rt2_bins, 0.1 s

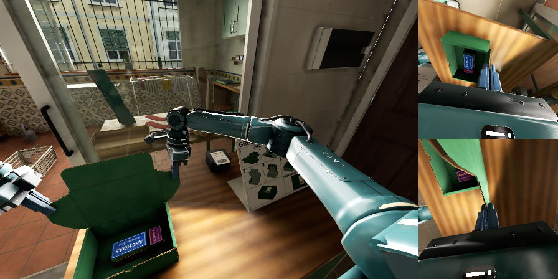R 535 -70 208, -3 20 -98, 100 3 -2, 2. L 526 277 207, -2 -34 -94, 100 3 -3, 2. Base. Camera 113 -34 581, 81 -32 -50, -37 -93 0

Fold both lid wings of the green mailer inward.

0 127 126 128 128 128 115 255 128 124 128 128 128 140 255 128 128 128
